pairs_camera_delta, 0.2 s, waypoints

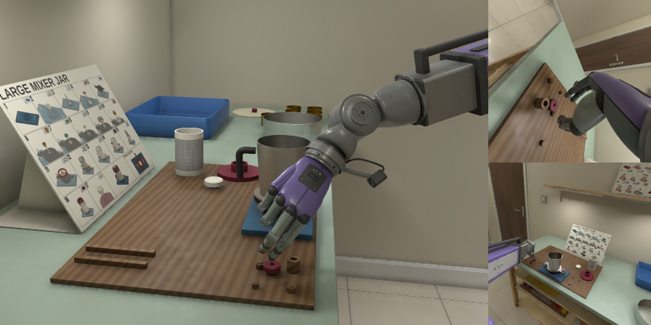R 48 122 763, -50 75 42, -33 28 -90, 39, tips 15 21 122, 24 75 123, 6 74 123, -9 31 78, -18 33 70. Base. Camera 406, 2 -95 -30

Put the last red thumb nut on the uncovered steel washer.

position x=+0 y=+10 z=+3 rotation rx=-0.4 ry=-4.8 rz=-1.5 grip=+1 thumb thumb_x=+0 thumb_y=-1 thumb_z=+0 index index_x=+0 index_y=+1 index_z=-1 middle middle_x=+0 middle_y=+1 middle_z=+0 ring ring_x=+0 ring_y=+0 ring_z=-1 little little_x=+0 little_y=+0 little_z=+0 | base forward=+0 left=+0 turn_left=+0.0
